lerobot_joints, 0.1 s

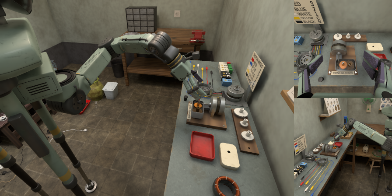R joints -40 103 68 118 -85 -65 143, 708 -274 154, 48 -53 -70, -75 -66 -1, 107. Torso joints 571. Base. Camera 243 -603 524, 41 67 -62, 84 -55 -4
{"j1.pos": -39.9, "j2.pos": 103.0, "j3.pos": 67.9, "j4.pos": 117.6, "j5.pos": -85.5, "j6.pos": -65.0, "j7.pos": 142.9, "grip.pos": 90, "t1.pos": 570.9, "forward.pos": 0.0, "left.pos": 0.0, "turn_left.pos": 0.0}

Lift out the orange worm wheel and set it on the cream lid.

{"j1.pos": -40.2, "j2.pos": 102.4, "j3.pos": 68.2, "j4.pos": 118.2, "j5.pos": -84.9, "j6.pos": -64.5, "j7.pos": 142.5, "grip.pos": 56, "t1.pos": 570.8, "forward.pos": 0.0, "left.pos": -0.1, "turn_left.pos": 0.0}
